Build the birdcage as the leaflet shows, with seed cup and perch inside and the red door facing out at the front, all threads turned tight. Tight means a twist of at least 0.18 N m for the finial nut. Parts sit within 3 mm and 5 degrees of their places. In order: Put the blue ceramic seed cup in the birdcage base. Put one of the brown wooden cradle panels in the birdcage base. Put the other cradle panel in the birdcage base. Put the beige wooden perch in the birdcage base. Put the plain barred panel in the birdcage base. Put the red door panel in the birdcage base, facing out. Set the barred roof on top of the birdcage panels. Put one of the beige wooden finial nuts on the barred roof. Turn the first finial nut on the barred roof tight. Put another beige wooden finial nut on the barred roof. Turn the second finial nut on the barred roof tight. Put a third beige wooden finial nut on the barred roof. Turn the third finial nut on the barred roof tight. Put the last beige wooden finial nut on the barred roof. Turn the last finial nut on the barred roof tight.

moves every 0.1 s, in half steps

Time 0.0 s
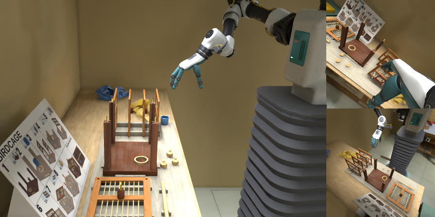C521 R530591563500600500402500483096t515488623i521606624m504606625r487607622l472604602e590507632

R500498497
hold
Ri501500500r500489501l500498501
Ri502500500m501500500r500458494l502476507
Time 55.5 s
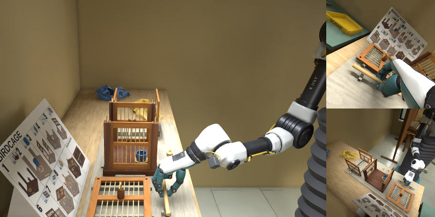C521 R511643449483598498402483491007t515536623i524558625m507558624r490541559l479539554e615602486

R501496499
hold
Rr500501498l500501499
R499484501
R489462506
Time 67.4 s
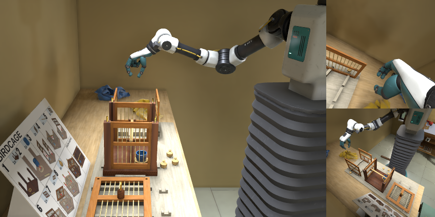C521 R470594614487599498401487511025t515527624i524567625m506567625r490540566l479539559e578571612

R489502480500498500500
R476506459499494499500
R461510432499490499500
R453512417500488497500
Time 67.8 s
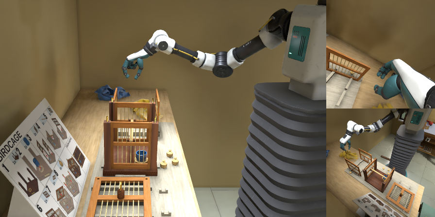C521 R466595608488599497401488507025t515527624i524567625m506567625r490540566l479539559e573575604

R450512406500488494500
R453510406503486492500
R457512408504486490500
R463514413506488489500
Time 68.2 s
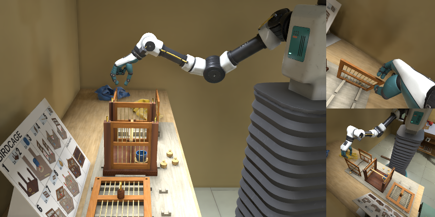C521 R456599589494600497400494498025t516527624i524567625m506567625r490540566l479539560e560575584

R474516430507490490500
R484518452506492492500
R495512477
R500502492501498499500
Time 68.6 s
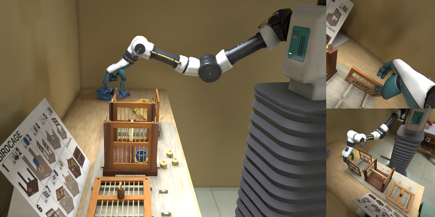C521 R452603578500600500400500492025t516527624i524567625m506567625r490540566l479539560e553572572

hold
hold
hold
hold
R503510500
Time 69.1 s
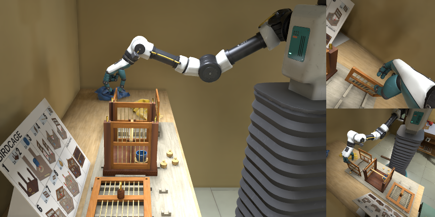C521 R452603578500600501400500492025t516527624i524567625m506567625r490540566l479539560e553572572

R503524500
R503530500
R503524500499500501500
R503512500
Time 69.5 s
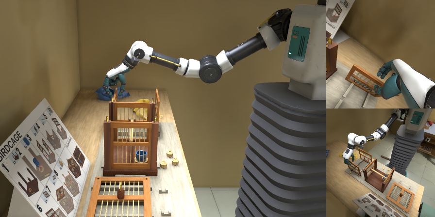C521 R452608579500600500400500491025t516527624i524567625m506567625r490540566l479539560e554573572

R504504499
hold
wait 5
R503494500
hold
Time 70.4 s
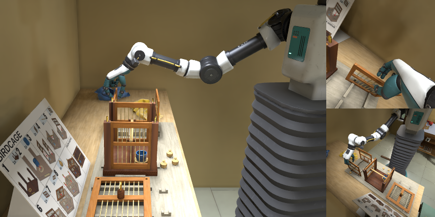C521 R452609579500600500400500492025t516527624i524567625m506567625r490540566l479539560e554574572

hold
R504496499
hold
Rt501512500i498493500m497492501
hold
Rt500510500i498493500m498492501
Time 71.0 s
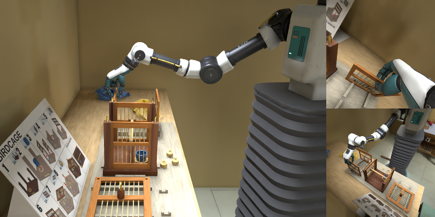C521 R452609579500600500400500492009t516537624i522561625m504560626r490540566l479539560e555574572

Ri499493500m500493500
Ri499493499
Rt500502500i500496500m501494498
Rt499505500i500495500m501493497
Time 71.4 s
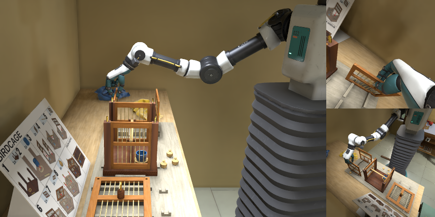C521 R452609579500600500400500492004t516536625i521556625m504555626r490540566l479539560e555574572

Rt499507499i499493499m501492496
Rt499510497i499492498m500492495
Rt499513495
Rt499512495i500495497m500495496
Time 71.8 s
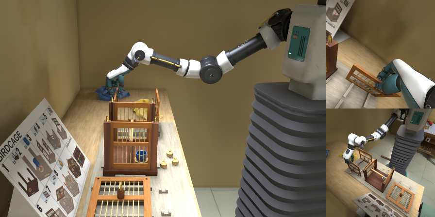C521 R452609579500600500400500491002t515536625i521553626m504553624r490540566l479539560e555574572

hold
hold
R503476497
R503458497
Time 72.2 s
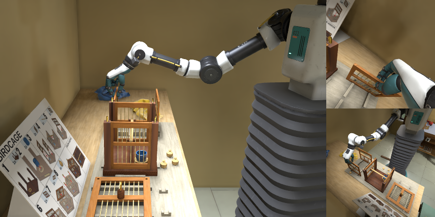C521 R452607579500600500400500492003t515536625i521554625m504554624r490540566l479539560e555574573

R501450499
R504458499
R504472499
hold
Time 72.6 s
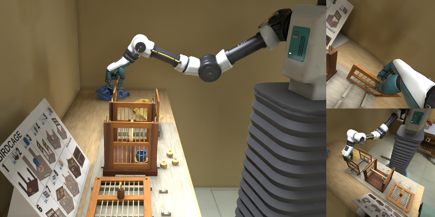C521 R452601579499600500400499492003t515536625i521554625m504553624r490540566l479539560e553572573

hold
hold
R492478483500502500500
R479458464
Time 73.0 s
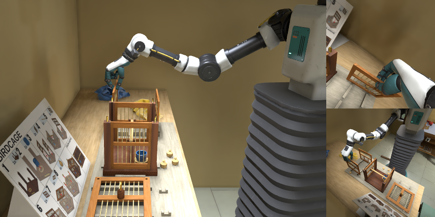C521 R451599577500600500400500492003t515536625i521554625m504553624r490540566l479539560e553571572

R467436443500502500500
R465426433500504500500
R468418425
R477418422
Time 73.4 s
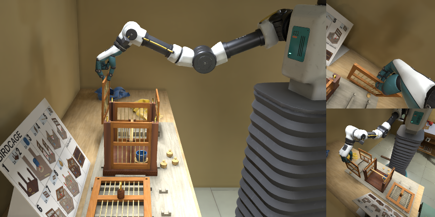C521 R444585564500600499400500494003t515536625i521554625m504553624r490540566l479539560e545561561

R488418419
R497420417500498500500
R504420415499496499500
R508422414
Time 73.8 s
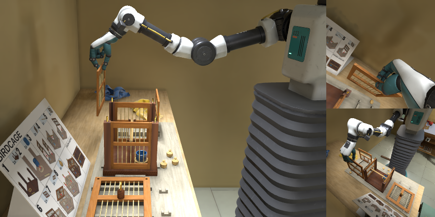C521 R443570547500600499400500493002t515536625i521554625m504553624r490540566l479539560e541551550

R512422412500496500500
R518424413500496500500
R525426414500496500500
R534432414
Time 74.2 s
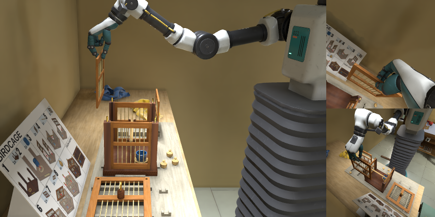C521 R446555530501600499400500490002t515536625i521554625m504553624r490540566l479539560e541543540

R543444413500496497500
R548456420
R546480433
R540502450
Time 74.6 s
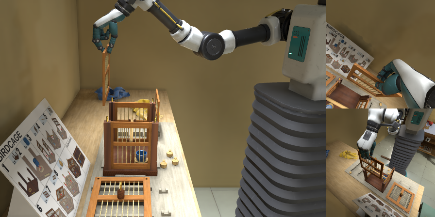C521 R455549515501600499401501489002t515536625i521554625m504553624r490540566l479539560e543542530

R527520471499502499500
R514526486
R507518496
hold
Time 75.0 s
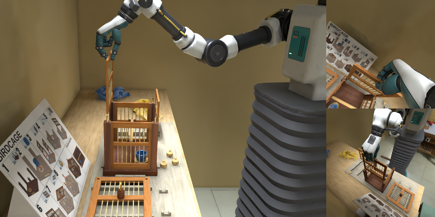C521 R457554512502600498401502490002t515536625i521554625m504553624r490540566l479539560e546547527

hold
hold
R503502497
R501510499500498500500
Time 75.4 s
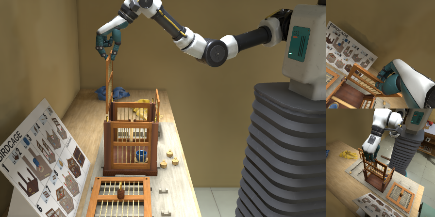C521 R457554512502600498401502490002t515536625i521554625m504553624r490540566l479539560e546548527

R501522499
R501526499
R503518497
R503504497
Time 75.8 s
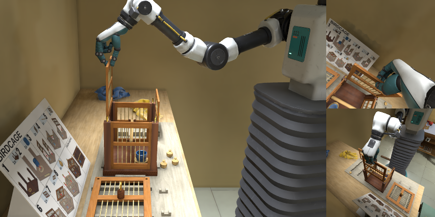C521 R457559512502600498401502489002t515536625i521554625m504553624r490540566l479539560e547550527

R504496499
hold
hold
R503496500501500499500
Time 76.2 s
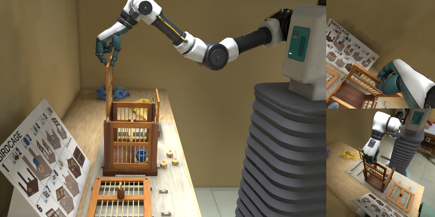C521 R457559512502600498401502489002t515536625i521554625m504553624r490540566l479539560e547551527

hold
R503496497501500499500
hold
hold
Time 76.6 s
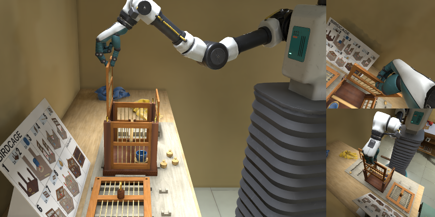C521 R457559512503600499401503489002t515536625i521554625m504553624r490540566l479539560e547550527

hold
R503498497
R503502497
R503508497499502499500
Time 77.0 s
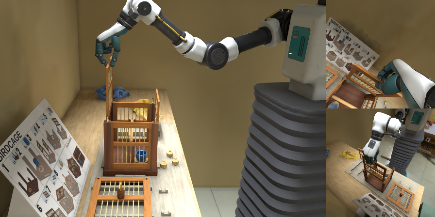C521 R457560512503600499401503489002t515536625i521554625m504553624r490540566l479539560e547550527

R503510500
R503506500500500500500
hold
hold
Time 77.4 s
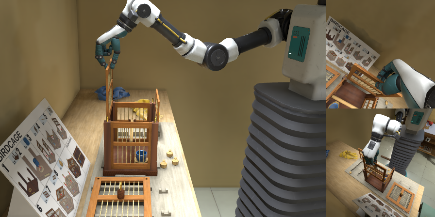C521 R457561512504600499401503489002t515536625i521554625m504553624r490540566l479539560e547551527

R504524499
R504556499
R503586500
R501596499
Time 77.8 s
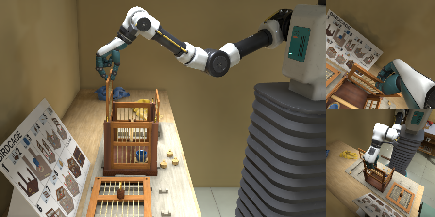C521 R457574512504600499401504489002t515536625i521554625m504553624r490540566l479539560e550557528

R501604499
R503604500
R503604500
R503596500
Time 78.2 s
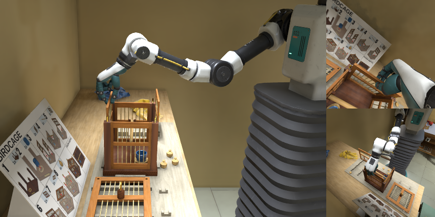C521 R457596512504600499401504489003t515536625i521554625m504553624r490540566l479539560e554566529

R503574500
R503548500
R501520499
R504506499
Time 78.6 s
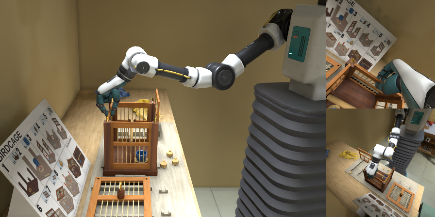C521 R457605512504600499401504489003t515536625i521554625m504553623r490540566l479539560e556570530

hold
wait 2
R501498499500498500500t499502500i500501500m500501501
Rt500501500i500500501m500499500
R503498500500498500500t500498500i500502500m500502500
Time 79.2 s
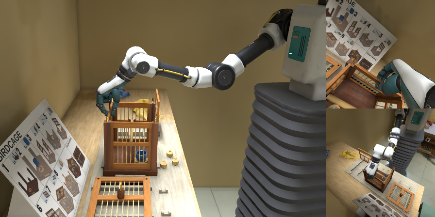C521 R457605512504600499401504489005t514535625i521555625m504554624r490540566l479539560e556570531

R503494500t500496499i500503499m500504499
R504474501t500490499i500513500m500512500
R506450506499502501500i501511500m501511501
R512440521497502503500t500495500i502508501
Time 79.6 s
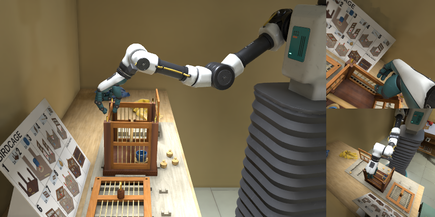C521 R457601513503600498401503488023t514527624i521565625m504564624r490540566l479539560e556569531

R525450543496502504500i502502500m502503501
R540466570494500503500
R550478591494500503500
R557490601494500503500
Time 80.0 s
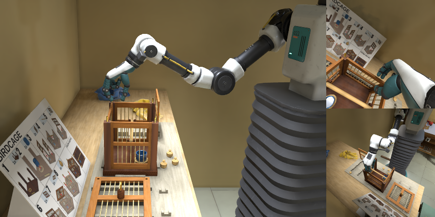C521 R463594526501600495401500489026t515526624i523567625m506567625r490540566l479539560e559577539

R562498601
R565502601499500501500
R565504601499500501500
R567506600
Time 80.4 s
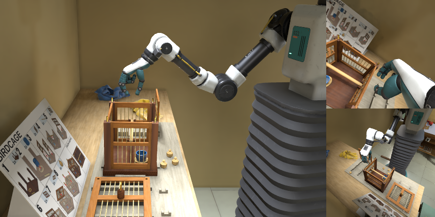C521 R476594547499600493401498490026t514526624i523567625m506567625r490540566l479539560e568588558

R567506600500502500500
R570508600503502500500
R568510596506502500500
R567514591509502497500
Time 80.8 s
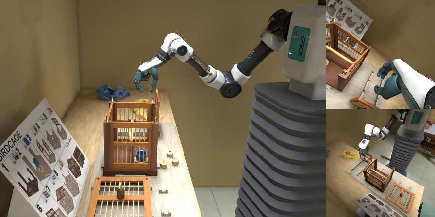C521 R489597567498600494400497491026t514526624i523567625m506567625r490540566l479539560e581591586

R563518584510502496500
R550522566
R533524543504500499500
R517516520
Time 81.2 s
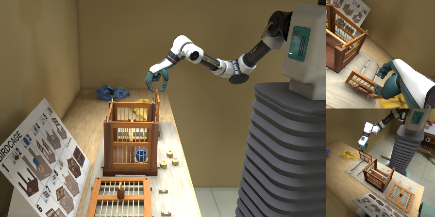C521 R499601582499600499400499491026t514526624i523567625m506567625r490540566l479539560e594582611

R504506504501500499500
hold
hold
hold
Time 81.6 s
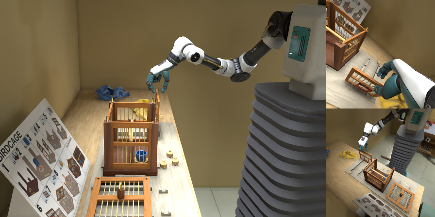C521 R500603583500600500400500491026t514526624i523567625m506567625r490540566l479539560e595581613

R501498499
R501500499
R501512499
R499526499
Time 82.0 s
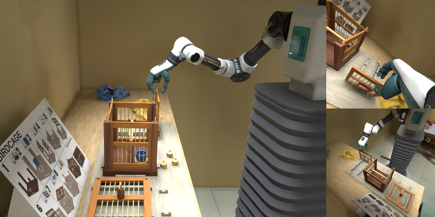C521 R500604583500600500400500491026t514526624i523567625m506567625r490540566l479539560e595581612

R499532499
R499528499
R500516497
hold
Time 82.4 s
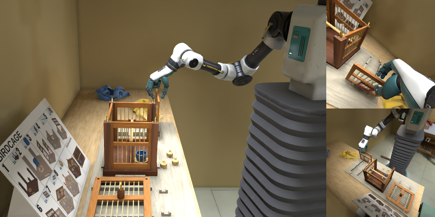C521 R499610583500600500400500491026t514526624i523567625m506567625r490540566l479539560e597585610

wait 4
R499498499
hold
hold
hold
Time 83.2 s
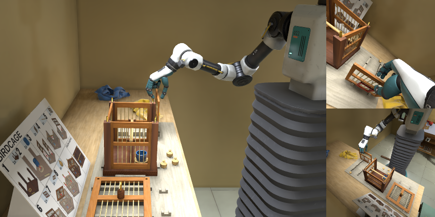C521 R499610583500600500400500491026t514526624i523567625m506567625r490540566l479539560e597585609

Rt502513500i498493500m497492501
hold
Rt501511500i498493500m498492501
Ri499493500m500493499
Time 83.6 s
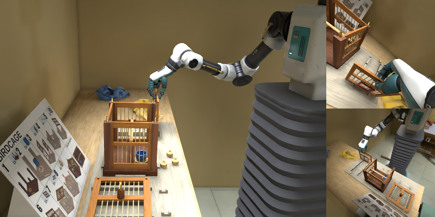C521 R499610583500600500400500491006t516538625i521559625m503559626r490540566l479539560e597585609

Ri500493500
Ri500496500m501494498
Rt499504498i500495499m501493497
R500498497501502499500t499507497i499494498m501492497
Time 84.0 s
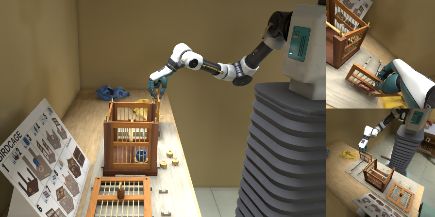C521 R499610583500600500400500491004t516536625i521555626m504554625r490540566l479539560e597585609

Rt499509497i499494498m501492497
Rt499512496i499494498m500493497
Rt499516495i500495498
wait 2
R500478497
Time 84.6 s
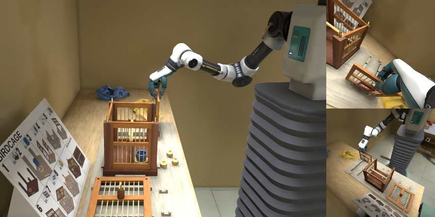C521 R499610583500600500400500492002t515537625i521554625m504554626r490540566l479539560e596585608

R500460497
R500452497
R503458497
R501472496t498503500i500499500m500501500
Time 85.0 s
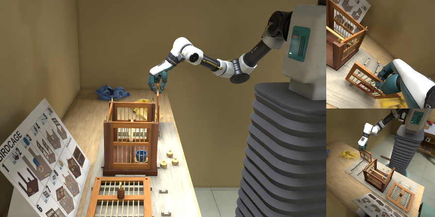C521 R499602583500600500400500492002t515537625i521555626m504554626r490540566l479539560e594582612

Rt498505499m500501499
Rt498507498i499498499
Rt499510497i499496498m501498498
Rt500511496m501496498
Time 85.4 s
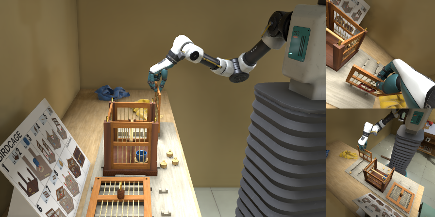C521 R499601583500600500400501492004t513538625i521556626m504557625r490540566l479539560e593581612

R493486501t500512495i500494497m501493497
R480464505
R464438512500502500500
R452416516500504500500
